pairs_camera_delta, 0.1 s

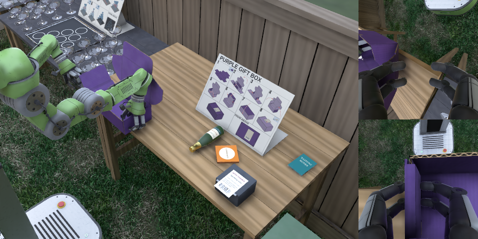R -225 44 1752, -24 88 40, -69 -45 57, 5, tips 19 -11 128, 18 10 128, -18 11 128, -18 -11 128. L -507 -171 1919, 53 81 27, -62 14 77, 46, tips 18 31 131, 18 -31 131, -18 -31 130, -18 31 131. Base. Camera 2033, 0 -72 -69

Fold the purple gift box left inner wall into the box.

R: position x=-3 y=+8 z=+2 rotation rx=-2.4 ry=-1.5 rz=+1.8 grip=-5 thumb thumb_x=+0 thumb_y=+10 thumb_z=-7 index index_x=+0 index_y=-16 index_z=-10 middle middle_x=+0 middle_y=-16 middle_z=-11 ring ring_x=+0 ring_y=+17 ring_z=-11 | L: position x=+3 y=-1 z=-1 rotation rx=-0.1 ry=+0.1 rz=+0.0 grip=+1 thumb thumb_x=+0 thumb_y=+0 thumb_z=+0 index index_x=+0 index_y=+0 index_z=+0 middle middle_x=+0 middle_y=+0 middle_z=+0 ring ring_x=+0 ring_y=+0 ring_z=+0 | base forward=+0 left=+0 turn_left=+0.0
